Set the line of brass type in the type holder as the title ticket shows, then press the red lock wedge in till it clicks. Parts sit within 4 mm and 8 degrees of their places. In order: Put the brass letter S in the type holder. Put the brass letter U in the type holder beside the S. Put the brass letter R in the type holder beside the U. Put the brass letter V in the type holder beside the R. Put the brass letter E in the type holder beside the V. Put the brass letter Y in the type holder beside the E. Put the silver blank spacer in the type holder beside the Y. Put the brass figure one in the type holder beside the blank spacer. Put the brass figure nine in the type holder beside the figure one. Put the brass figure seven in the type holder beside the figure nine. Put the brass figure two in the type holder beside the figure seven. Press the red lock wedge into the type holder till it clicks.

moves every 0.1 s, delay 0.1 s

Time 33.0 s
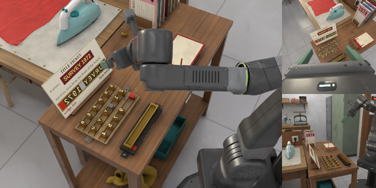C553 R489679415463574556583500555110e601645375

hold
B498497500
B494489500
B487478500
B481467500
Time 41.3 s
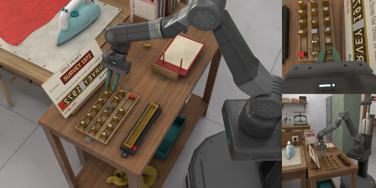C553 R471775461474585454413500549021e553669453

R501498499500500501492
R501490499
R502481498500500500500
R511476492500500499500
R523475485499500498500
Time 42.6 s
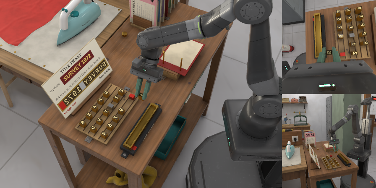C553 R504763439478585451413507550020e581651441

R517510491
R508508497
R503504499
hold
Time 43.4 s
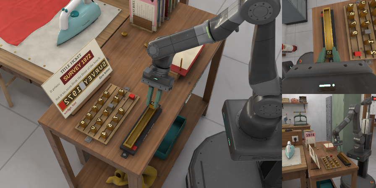C553 R512768434480584450413509549020e584650439

R499501501
R500501501501500502500
R501503501503500504500
R502504501504500505500
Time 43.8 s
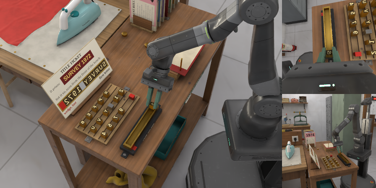C553 R512769434479585451413507549020e583650439

R502504501503500505500
hold
R501501500
hold
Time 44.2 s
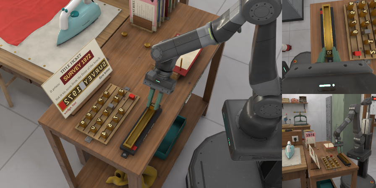C553 R513771434475585454413501549020e584650439

hold
R501500500500500500512
hold
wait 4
R500495500
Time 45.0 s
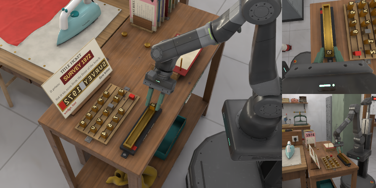C553 R513771434475585454413501549032e584650439

R500487500
R493483496
R480486491
R467492486
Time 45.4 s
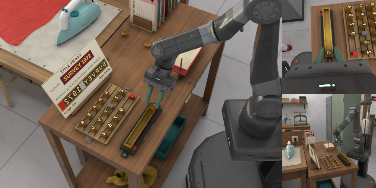C553 R511767434475585454413500549032e587649438

R458496483
R454497481
R453498480
R453499480500501501500
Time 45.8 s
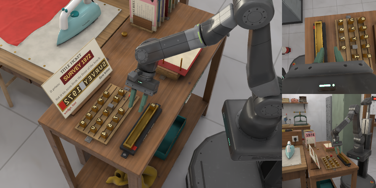C553 R494764427475585454413501549032e577652436

R453500481
R454502481
R454504481
R458506483
